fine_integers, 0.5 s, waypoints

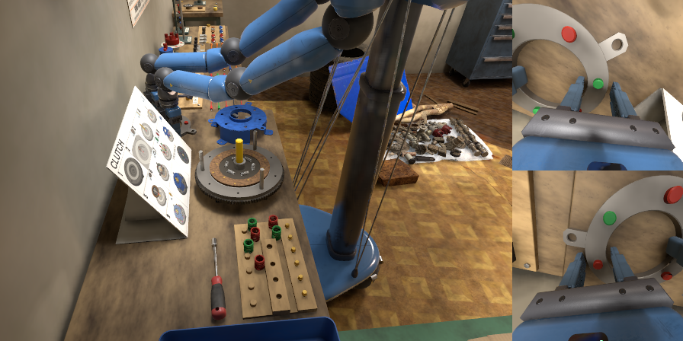R 683 -222 20, 0 0 -100, -54 84 0, 47. L 600 -93 19, 0 0 -100, -54 84 0, 49. Base. Camera 287 1035 742, -1 -78 -63, -100 0 1
68331,-22199,1991,8871,-30131,14,4707,60045,-9342,1892,8916,-30120,-52,4856,0,0,0

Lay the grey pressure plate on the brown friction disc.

68312,-22173,1850,8875,-30144,20,2007,60040,-9349,1783,8920,-30134,-25,1956,-10,8,0
